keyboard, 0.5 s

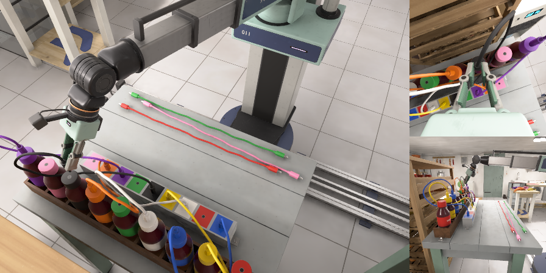R -327 627 401, -41 82 -40, -69 0 72, 15. Base. Camera 1666, -1 80 60, 100 1 0

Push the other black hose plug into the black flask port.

> a1 f5 s1 i1 j1 x15
